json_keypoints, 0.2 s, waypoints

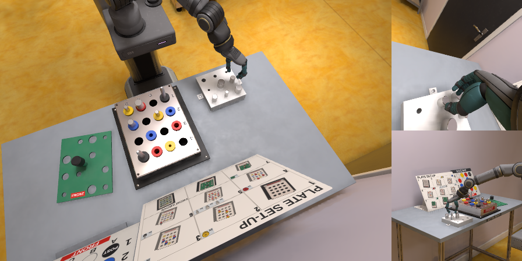R 547 289 75, 0 0 -100, 81 59 0, 28, tips 12 19 105, 18 60 106, 3 59 105. Base. Camera 925 -18 660, -35 13 -93, 39 92 -1
{"arm": {"points": [547.4, 289.1, 194.9, 527.9, 275.4, 74.9, 566.9, 303.5, 75.0], "thumb": [12.1, 18.8, 104.8], "index": [17.8, 59.8, 105.8], "middle": [3.0, 59.1, 105.2]}, "base": [0.0, 0.0, 0.000]}

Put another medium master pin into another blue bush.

{"arm": {"points": [547.2, 289.0, 183.4, 527.6, 275.2, 63.3, 566.8, 303.4, 63.4], "thumb": [12.3, 18.6, 104.8], "index": [17.8, 59.9, 105.8], "middle": [3.0, 59.2, 105.2]}, "base": [-0.1, -0.2, 0.000]}
